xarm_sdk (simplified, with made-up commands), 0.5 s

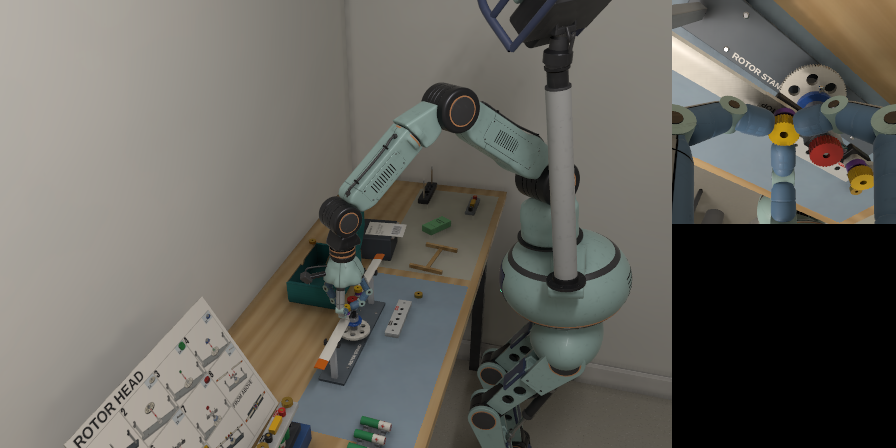R 380 419 122, -1 0 -100, 12 -99 0, 16, tips 0 -16 132, 14 8 132, -14 8 132. Base. Camera -68 1576 1040, 32 -81 -48, -94 -34 -6
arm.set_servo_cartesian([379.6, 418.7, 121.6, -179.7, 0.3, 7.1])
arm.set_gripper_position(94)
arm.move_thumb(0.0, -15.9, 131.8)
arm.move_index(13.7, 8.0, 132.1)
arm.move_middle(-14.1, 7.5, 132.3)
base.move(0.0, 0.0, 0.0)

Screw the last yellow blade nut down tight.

arm.set_servo_cartesian([379.1, 418.4, 121.6, -179.7, 0.4, -13.8])
arm.set_gripper_position(126)
arm.move_thumb(0.0, -19.6, 132.0)
arm.move_index(16.3, 9.4, 132.2)
arm.move_middle(-17.1, 9.5, 132.2)
